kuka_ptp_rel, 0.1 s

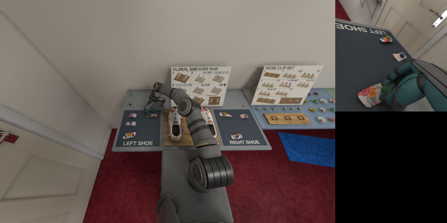R joints -8 81 40 44 -4 74 -91, 470 290 823, -18 -8 -98, -46 89 1, 11, tips 13 26 104, 20 49 105, 6 50 105. Torso joints 576. Base. Head 0 56. Camera 11 159 1536, 56 0 -83, 0 -100 0

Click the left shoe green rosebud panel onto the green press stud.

PTP_REL {A1 -0.32, A2 -1.19, A3 -0.73, A4 -1.00, A5 1.13, A6 1.78, A7 6.42}
GRIP(0.0)
